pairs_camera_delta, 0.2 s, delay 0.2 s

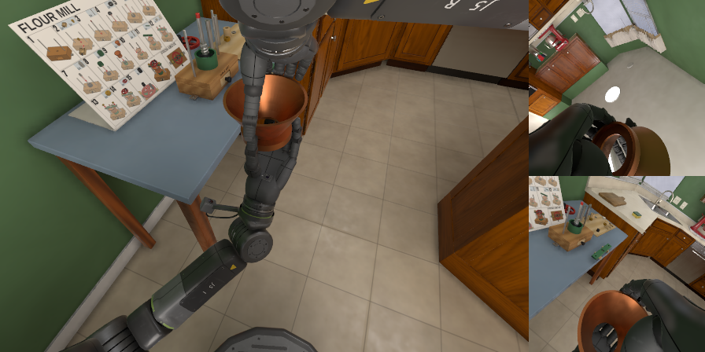R -4 -106 354, -11 56 82, 23 -79 57, 96, tips 15 -18 120, 21 113 120, 4 107 125, -12 106 122, -28 103 103. L -1 -81 389, -1 -62 -79, -40 73 -56, 65, tips 15 -6 124, 21 -88 125, 4 -86 125, -13 -83 121, -28 -85 109. Base. Head 4 45. Camera 1292, -1 -62 -79

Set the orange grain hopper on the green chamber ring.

R: position x=+0 y=+0 z=+0 thumb thumb_x=-1 thumb_y=+14 thumb_z=+4 index index_x=-1 index_y=-8 index_z=+3 middle middle_x=+0 middle_y=-5 middle_z=+1 ring ring_x=+0 ring_y=-2 ring_z=+1 little little_x=+0 little_y=+1 little_z=+0 | L: position x=+0 y=-1 z=-1 rotation rx=+0.0 ry=-0.1 rz=+0.0 grip=-14 thumb thumb_x=+1 thumb_y=-5 thumb_z=+0 index index_x=-1 index_y=+3 index_z=+0 middle middle_x=+0 middle_y=+2 middle_z=+0 ring ring_x=+1 ring_y=+1 ring_z=+0 little little_x=+0 little_y=+0 little_z=+0 | base forward=+0 left=+0 turn_left=+0.0
